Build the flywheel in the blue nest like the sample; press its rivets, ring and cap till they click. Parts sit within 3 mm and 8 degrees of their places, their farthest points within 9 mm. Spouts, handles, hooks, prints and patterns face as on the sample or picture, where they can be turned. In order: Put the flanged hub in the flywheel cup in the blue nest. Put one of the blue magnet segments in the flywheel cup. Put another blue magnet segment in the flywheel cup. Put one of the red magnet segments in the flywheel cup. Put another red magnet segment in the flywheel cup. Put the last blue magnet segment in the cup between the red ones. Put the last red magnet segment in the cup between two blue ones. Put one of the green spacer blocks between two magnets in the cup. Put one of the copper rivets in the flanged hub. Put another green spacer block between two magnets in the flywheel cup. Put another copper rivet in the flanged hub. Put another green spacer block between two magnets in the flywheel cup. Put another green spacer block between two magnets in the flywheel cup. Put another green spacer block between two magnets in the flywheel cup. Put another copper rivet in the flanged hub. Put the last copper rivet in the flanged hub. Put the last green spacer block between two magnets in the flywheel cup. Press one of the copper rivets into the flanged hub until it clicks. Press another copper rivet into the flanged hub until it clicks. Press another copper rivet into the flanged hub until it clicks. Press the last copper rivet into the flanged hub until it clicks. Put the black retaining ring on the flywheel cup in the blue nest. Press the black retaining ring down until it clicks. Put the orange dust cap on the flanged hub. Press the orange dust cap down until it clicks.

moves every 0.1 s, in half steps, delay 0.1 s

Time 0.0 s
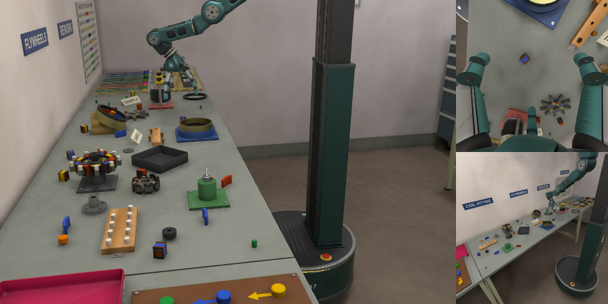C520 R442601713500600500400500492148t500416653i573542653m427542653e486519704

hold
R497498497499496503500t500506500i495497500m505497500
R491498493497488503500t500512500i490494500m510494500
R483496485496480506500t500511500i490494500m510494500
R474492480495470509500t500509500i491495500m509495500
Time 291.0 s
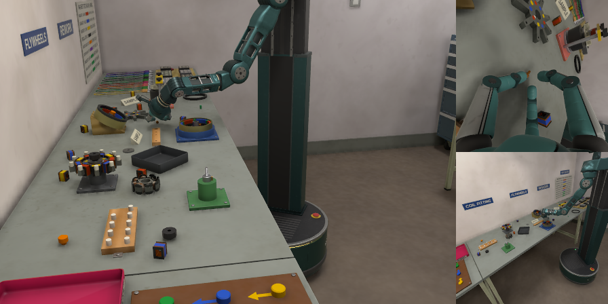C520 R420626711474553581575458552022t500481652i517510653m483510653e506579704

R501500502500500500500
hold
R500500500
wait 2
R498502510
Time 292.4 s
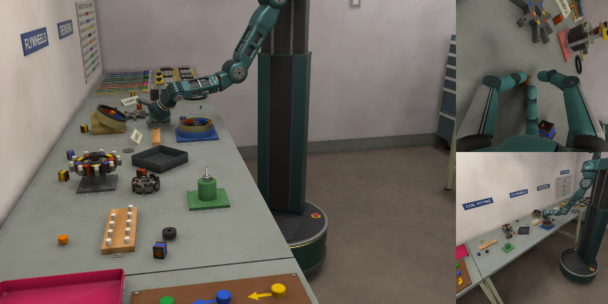C520 R419631717476552582575457550022t500481652i517510653m483510653e505578705

hold
Rt500501501i497499500m502499500
Rt500503501i496497500m504498500
Rt500504500
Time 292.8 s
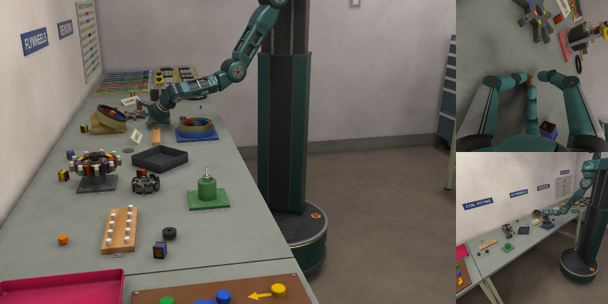C520 R418632717476552582576457550021t500482652i517510653m484509652e504578705

Rt500501500m501499500
Rt500504498i494497497m505497497
Rt500507497i491495495m509495495
Ri492495495
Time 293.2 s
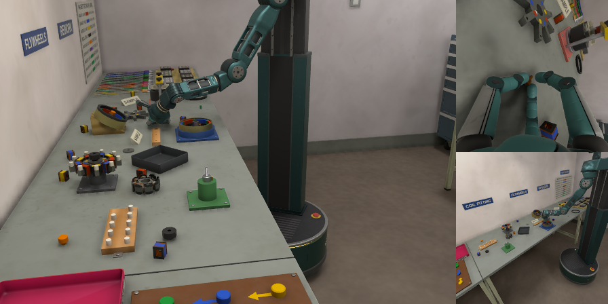C520 R419632717476552582576457550012t500485652i512507652m487507652e504578705

R500500500t500503499i498499499m504498498
Rt500501500i502501502m503498499
Ri503502502
Rt500502499m503498499
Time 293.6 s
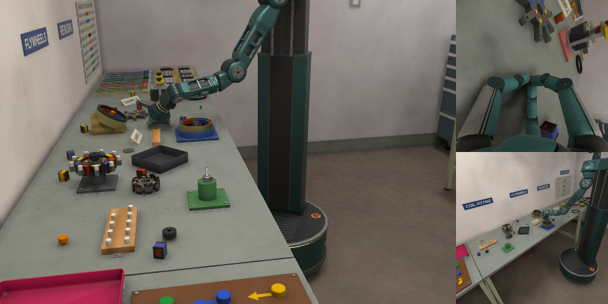C520 R419632717476552582576457550007t500486652i507504649m488507652e504578705

hold
R500494500
R500484500
R500472500
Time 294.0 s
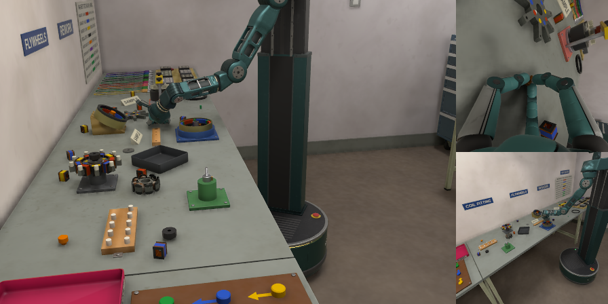C520 R419632717476552582576457550008t500486652i509505650m488507652e504578705

R500466500497500499500
R499474503485502495500
R498486505473506492500
R496494506466508491500
